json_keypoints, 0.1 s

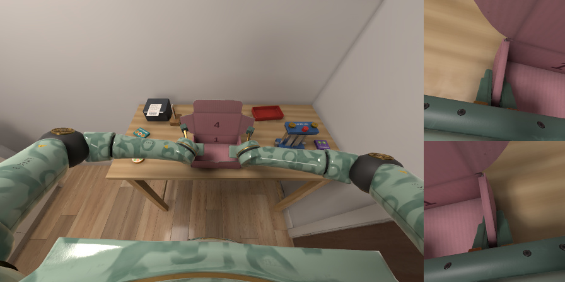R 502 -110 843, 60 0 -80, 1 -100 1, 9. L 507 100 846, 61 1 -79, 2 -100 0, 9. Base. Head 2 53. Camera 123 2 1410, 60 2 -80, 4 -100 0
{"right": {"points": [430.0, -109.8, 939.0, 501.7, -95.3, 842.8, 502.0, -124.2, 843.1]}, "left": {"points": [433.7, 99.3, 940.7, 507.2, 85.7, 845.7, 506.8, 115.0, 845.7]}, "base": [0.0, 0.0, 0.000], "head": [0.036, 0.925]}

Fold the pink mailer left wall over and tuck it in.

{"right": {"points": [428.2, -108.9, 936.9, 502.1, -98.1, 842.3, 502.4, -118.6, 842.5]}, "left": {"points": [434.2, 101.4, 926.0, 507.7, 89.2, 830.9, 507.0, 117.3, 830.9]}}
